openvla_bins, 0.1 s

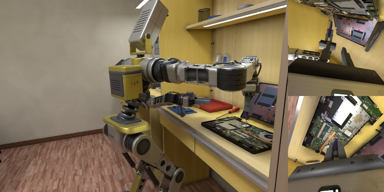R 480 58 873, 6 98 21, 40 -22 89, 13. L 336 27 982, 90 5 -43, 43 -22 87, 36. Base. Camera 399, -5 -97 -22

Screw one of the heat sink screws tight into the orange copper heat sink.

128 128 128 131 172 138 1 128 128 128 128 128 128 83 128 128 128
